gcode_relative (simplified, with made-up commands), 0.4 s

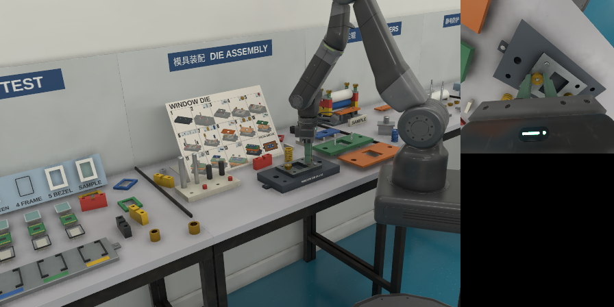R 410 -130 61, 0 0 -100, -9 100 0, 23. Base. Camera 127 1200 600, 38 -86 -35, -92 -38 -7

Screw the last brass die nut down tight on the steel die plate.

G91 G1 X0.0 Y0.0 Z0.0 A0.0 B0.0 C-1.2 S34.2
